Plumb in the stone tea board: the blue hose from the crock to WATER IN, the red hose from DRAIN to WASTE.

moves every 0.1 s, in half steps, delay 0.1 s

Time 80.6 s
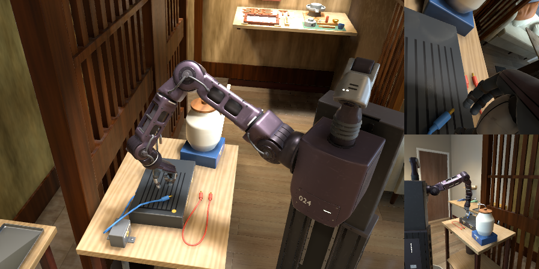C535 R471710478495599486583512555024t513521604i520558605m505558605r492534555l482533550e494614487

R499504494505540503500
R499502496505540503500
R497502496504540501500
R497500496504540499500
R500502498502540498500
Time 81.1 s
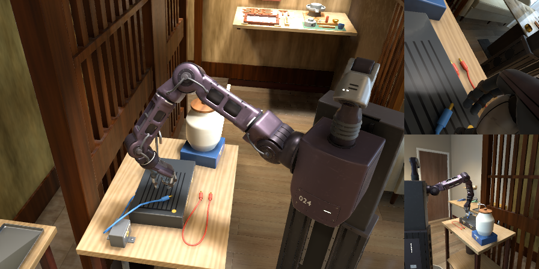C535 R470711477490599493597511524024t513521604i520558605m505558605r492534555l482533550e494616488

R500502498502540498500
R498500498502540498500
R498500498504540497500
R500500498502540498500
R500500498502540498500
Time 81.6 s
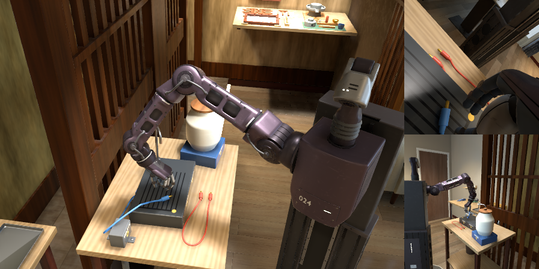C535 R469711478491600498599509489024t513521604i520558605m505558605r492534555l482533550e494618490

R498500498502540498500
R498500500501540496500
R498500500501540496500
R500500500499540496500
R500500500499540496500
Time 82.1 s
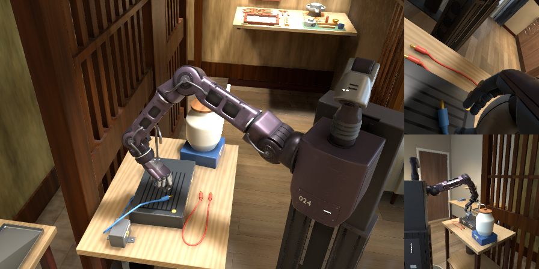C535 R469712478494600502589506455024t513521604i520558605m505558605r492534555l482533550e494619492

R498500498499540496500
R498500500501540496500
R500500500501540496500
R500498500499540496500
R498498500499540496500
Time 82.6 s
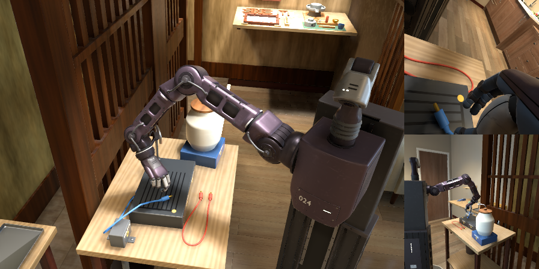C535 R468712478499600503568503427024t513521604i520558605m505558605r492534555l482533550e496619494

R498500500499538496500
R498500500499536496500
R500500500499530496500
R502498500500522498500
R502498500500512500500
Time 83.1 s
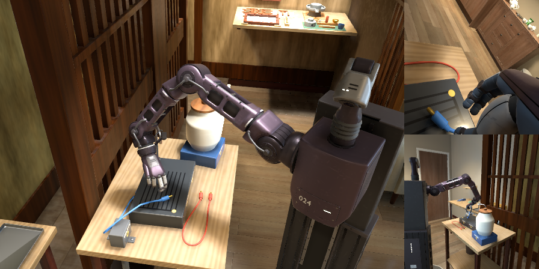C535 R468712479503600502544500410024t513521604i520558605m505558605r492534555l482533550e497619496

R502498498500504500500
hold
hold
hold
R506512499503500493500
R510528498507502486500
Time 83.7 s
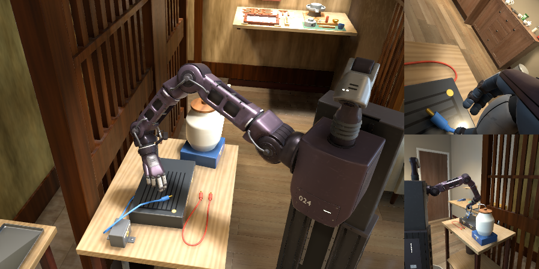C535 R468712479504600502543500410024t513521604i520558605m505558605r492534555l482533550e497619495

R511548496510502481500
R509556496508502482500
R507552496505502487500
R506540499
R504528497
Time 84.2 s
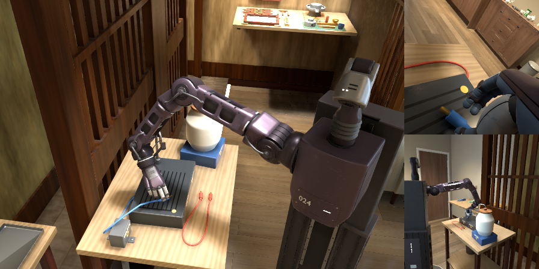C535 R470724479517598508542500409024t513521604i520558605m505558605r492534555l482533550e492631495

R502520498
R502510498
hold
hold
hold
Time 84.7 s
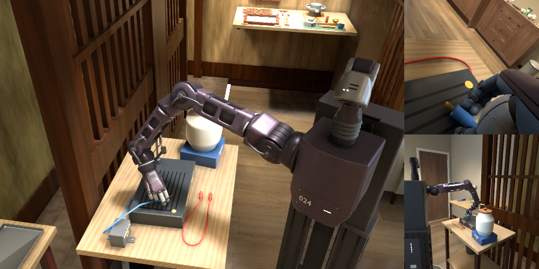C535 R470727478517598508542500409024t513521604i520558605m505557605r492534555l482533550e492634496

hold
hold
Rm500501501
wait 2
Rt500502500i500498500m500499501
Rt500505500i500496500m500495500
hold
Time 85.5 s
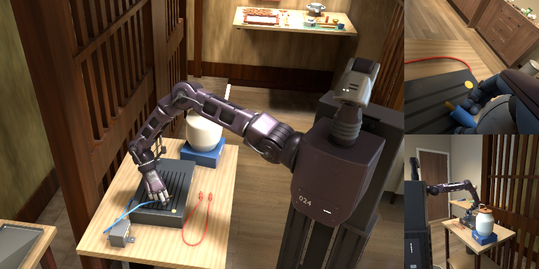C535 R470727478517598507542500409020t513524604i520555605m506555605r492534555l482533550e492633496

Rt500504500i500496500m500495500
R502502500t500504500i500496500m500495500
Rt500504500i500496500m500495500
Rt500502500i500495500m500495500
Ri500499500m500499500
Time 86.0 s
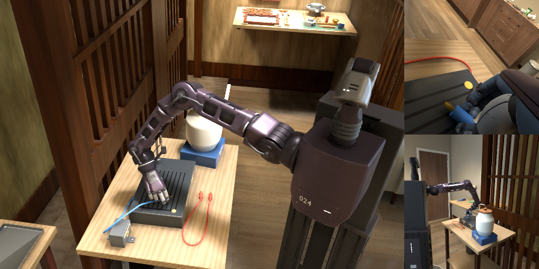C535 R470727478517598507542500409013t513526605i520551606m506551605r492534555l482533550e492634496

Rt501511496i499496498m499496498r500500499l500500499
Rt502520493i499493497m499493496r500500497l500500498
Rt502523491i499490496m499490495l501500498
Rl501500498
Rr500500498l501500498
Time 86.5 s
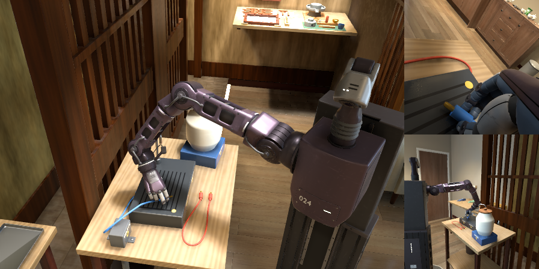C535 R470727478517598508542500409010t513529604i521551605m505550605r492534553l483533548e492634496

R502486498t502520492r500500498
R502464498502498500500r500500498l500500498
R501448496504492501500t501515494i498491497m500492497r500500498l500500498
R505448493507486503500t501513495i498493497m500493497r500500498
R504460491507482503500r500500498l500500498
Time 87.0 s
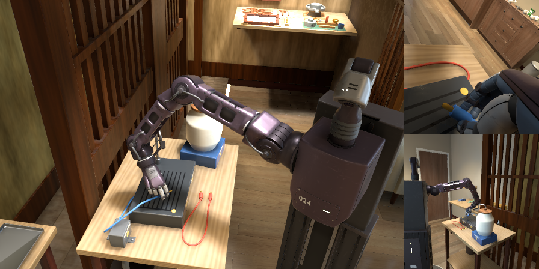C535 R470719478515598511546503411009t513529604i521551605m505550605r492534550l482533545e493626494

R503472493507484503500r500501498
R501484496504490501500i498493498m499494498l500501499
hold
hold
Rr499501499l500501499
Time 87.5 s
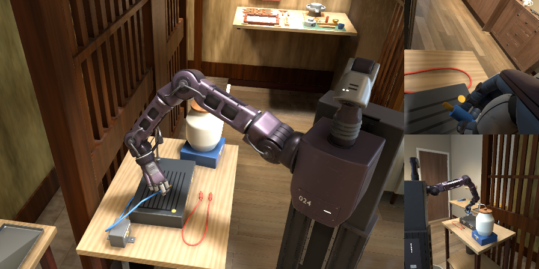C535 R470715477513598515553506415009t513529604i520551605m504550605r492534548l482534544e493622492

hold
R504494497502496500500
R505478493504490501500
R506460489507482503500e503462477
R507444484509472504500
R507438484509466506500
